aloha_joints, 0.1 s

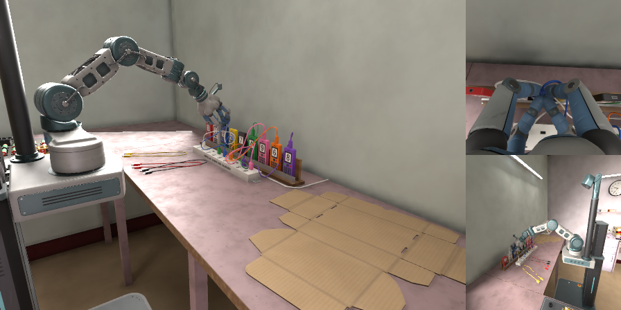R joints -95 85 47 71 6 21 138, 697 245 141, 66 1 -75, -51 -73 -45, 6, tips 0 -18 155, 15 0 155, 0 8 151, -8 0 152. Torso joints 578. Base. Camera -42 -921 416, 54 79 -30, 83 -56 1
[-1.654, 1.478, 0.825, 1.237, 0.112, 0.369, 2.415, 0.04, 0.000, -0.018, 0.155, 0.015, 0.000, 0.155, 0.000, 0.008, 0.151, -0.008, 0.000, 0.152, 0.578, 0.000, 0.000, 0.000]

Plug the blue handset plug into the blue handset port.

[-1.650, 1.472, 0.845, 1.240, 0.112, 0.360, 2.418, 0.00, 0.000, 0.016, 0.131, -0.029, 0.000, 0.114, 0.000, -0.028, 0.117, 0.028, 0.000, 0.117, 0.578, 0.000, 0.000, 0.000]
